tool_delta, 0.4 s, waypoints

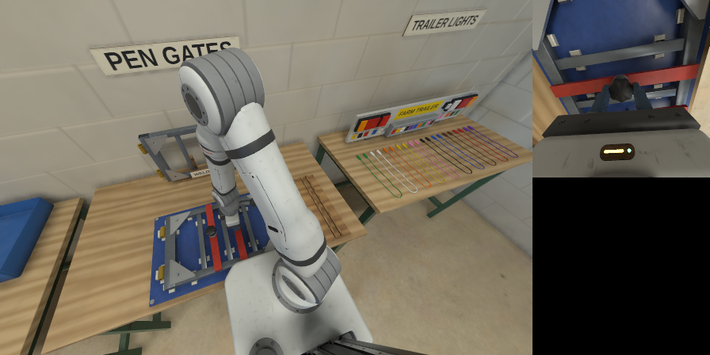R -132 706 325, 0 100 0, 25 0 -97, 41. Base. Camera 776, 0 78 63, 100 0 0

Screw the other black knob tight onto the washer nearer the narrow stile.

R500500500500500588490 B500500500
